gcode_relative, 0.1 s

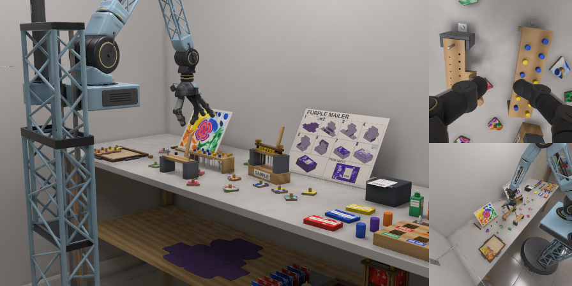R 564 139 219, 2 1 -100, 99 12 2, 32, tips 0 -28 176, 30 125 157, 0 26 178, -30 124 157. Camera -823 -1824 583, 61 77 -19, 79 -62 0

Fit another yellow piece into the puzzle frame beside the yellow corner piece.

G91 G1 X6.2 Y-29.6 Z4.1 A0.1 B0.4 C1.8 S32.1
